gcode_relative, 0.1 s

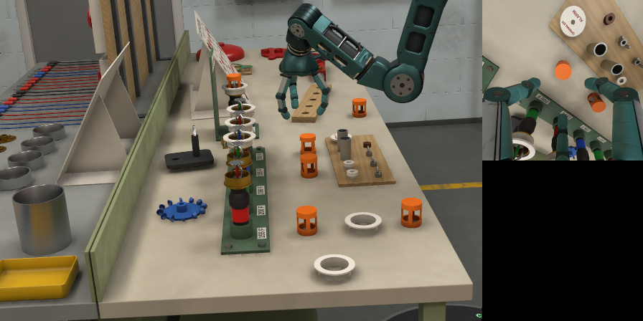R 402 -118 126, 0 0 -100, -30 95 0, 81, tips 0 -49 152, 42 24 152, -42 24 152. Base. Camera 346 1665 668, 11 -93 -35, -99 -9 -7

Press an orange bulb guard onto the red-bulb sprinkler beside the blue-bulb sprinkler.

G91 G1 X-3.5 Y-3.5 Z-5.4 A0.0 B0.1 C-4.1 S81.8
